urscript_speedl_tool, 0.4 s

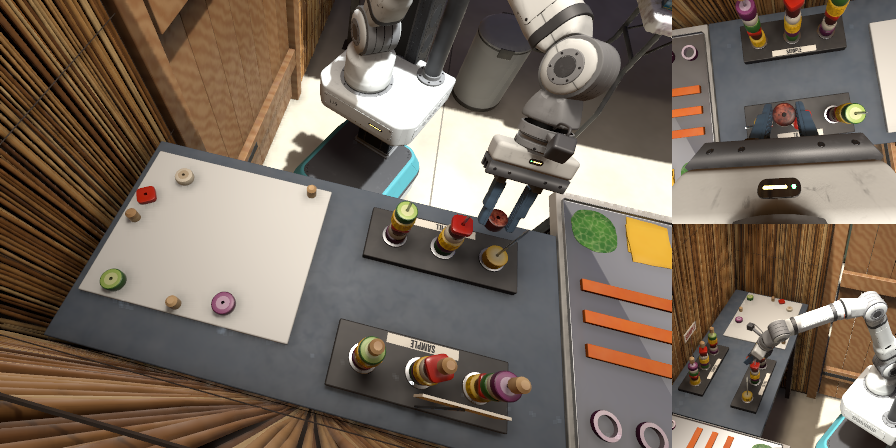R 285 475 254, -16 84 -51, -96 0 29, 32. Camera 665, 6 89 45, 100 -6 0

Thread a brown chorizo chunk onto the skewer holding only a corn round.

speedl(in_tool([-0.038, -0.140, -0.003, 0.05, 0.00, -0.10]), a=5)
rq_move(185)
